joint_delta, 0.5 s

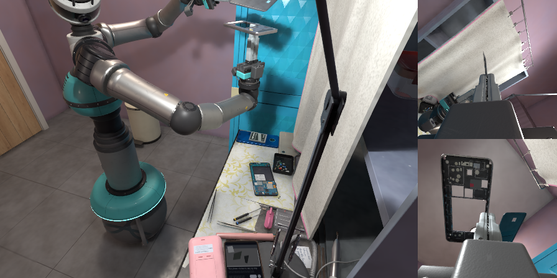R joints 57 52 -67 78 72 98 73, 447 -313 1101, 0 -1 100, 99 11 0, 1. L joints 87 21 -57 95 84 -30 66, 468 -165 1168, 33 -94 3, -46 -14 88, 1. Torso joints 75. Camera 19 -903 1246, 35 72 -60, 90 -44 -1

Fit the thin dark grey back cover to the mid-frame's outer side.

R500500500500500500500499 L427459510583413522825499
